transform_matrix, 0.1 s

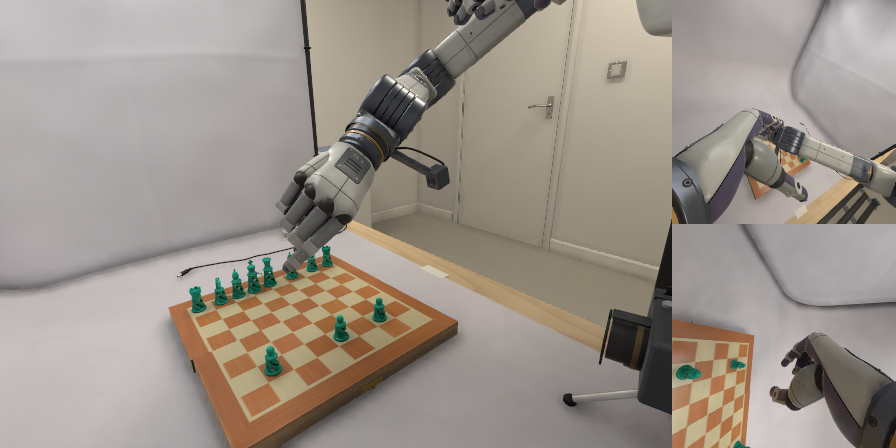R 664 -200 169, 55 -36 -75, 58 81 4, 22, tips 15 21 125, 15 73 126, 7 44 74, -10 40 66, -21 39 60. L 436 -118 429, -15 -81 -57, -98 18 0, 96, tips 15 12 123, 21 -106 124, 4 -106 125, -13 -107 122, -28 -104 102. Camera 801 152 325, -45 -84 -31, -87 49 -7
right matrix: -0.594 0.583 0.555 0.664 0.456 0.812 -0.365 -0.200 -0.663 0.036 -0.748 0.169; gripper: 0.022; thumb: 0.015 0.021 0.125; index: 0.015 0.073 0.126; middle: 0.007 0.044 0.074; ring: -0.010 0.040 0.066; little: -0.021 0.039 0.060
left matrix: -0.101 -0.983 -0.150 0.436 -0.564 0.181 -0.806 -0.118 0.820 0.003 -0.573 0.429; gripper: 0.096; thumb: 0.015 0.012 0.123; index: 0.021 -0.106 0.124; middle: 0.004 -0.106 0.125; ring: -0.013 -0.107 0.122; little: -0.028 -0.104 0.102

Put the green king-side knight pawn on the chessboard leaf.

right matrix: -0.596 0.584 0.552 0.661 0.457 0.811 -0.365 -0.201 -0.661 0.035 -0.750 0.174; gripper: 0.021; thumb: 0.015 0.021 0.124; index: 0.015 0.072 0.126; little: -0.021 0.039 0.059
left matrix: -0.101 -0.984 -0.150 0.437 -0.564 0.181 -0.806 -0.118 0.820 0.003 -0.573 0.429
